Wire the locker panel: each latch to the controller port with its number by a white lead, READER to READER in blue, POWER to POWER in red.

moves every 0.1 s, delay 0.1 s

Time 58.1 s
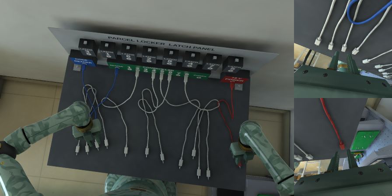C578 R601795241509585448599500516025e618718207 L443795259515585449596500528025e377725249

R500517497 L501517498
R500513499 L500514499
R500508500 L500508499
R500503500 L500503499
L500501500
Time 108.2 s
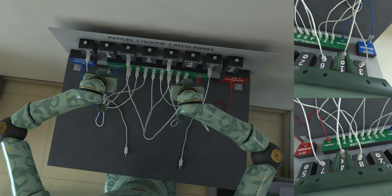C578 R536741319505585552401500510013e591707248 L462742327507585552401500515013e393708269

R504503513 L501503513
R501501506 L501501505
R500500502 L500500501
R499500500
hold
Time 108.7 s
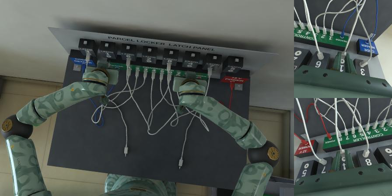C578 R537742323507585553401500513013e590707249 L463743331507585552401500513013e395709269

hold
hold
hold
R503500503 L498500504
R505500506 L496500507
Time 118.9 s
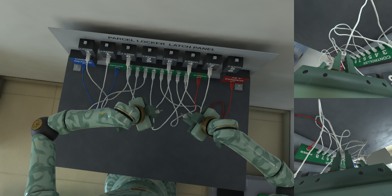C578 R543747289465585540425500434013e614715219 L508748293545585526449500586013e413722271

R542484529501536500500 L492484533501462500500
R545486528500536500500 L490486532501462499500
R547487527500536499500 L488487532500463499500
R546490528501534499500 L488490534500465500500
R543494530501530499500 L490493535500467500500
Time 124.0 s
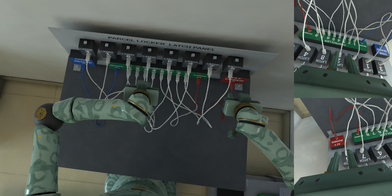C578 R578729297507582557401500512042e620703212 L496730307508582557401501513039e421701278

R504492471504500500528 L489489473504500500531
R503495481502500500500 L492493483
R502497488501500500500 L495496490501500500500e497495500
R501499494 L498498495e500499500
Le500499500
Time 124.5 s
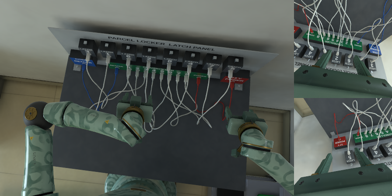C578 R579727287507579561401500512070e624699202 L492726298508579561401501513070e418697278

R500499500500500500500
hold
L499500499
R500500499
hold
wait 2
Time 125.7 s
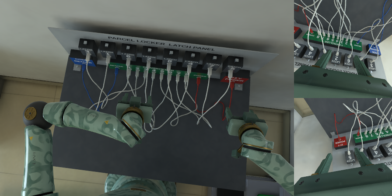C578 R580726287507579561401500512070e624699202 L492726298508579560401501513070e417696278

hold
hold
hold
hold
hold
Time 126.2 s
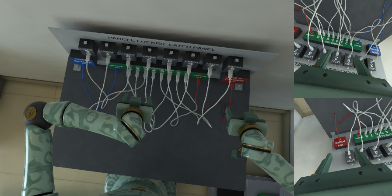C578 R580726287507579561401500512070e624699202 L492726298508579560401501513070e417696278

done
